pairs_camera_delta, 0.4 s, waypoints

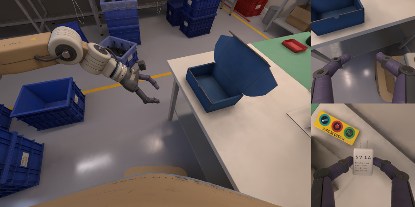R 768 368 285, 31 66 68, -58 70 -42, 32, tips 0 -25 146, 0 24 146. L 2 -39 505, 74 37 56, 0 83 -56, 49, tips 0 33 146, 0 -33 147. Base. Head 0 56. Camera 1338, 0 -56 -83

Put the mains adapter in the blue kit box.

R: position x=-109 y=-80 z=+90 rotation rx=+20.3 ry=-6.4 rz=+16.1 grip=-15 thumb thumb_x=+0 thumb_y=+13 thumb_z=-5 index index_x=+0 index_y=-19 index_z=-7 | L: position x=+0 y=+0 z=+0 grip=+1 thumb thumb_x=+0 thumb_y=+0 thumb_z=+0 index index_x=+0 index_y=+0 index_z=+0 | base forward=+0 left=+0 turn_left=+0.0 | head pan=+0.1 tilt=+0.0
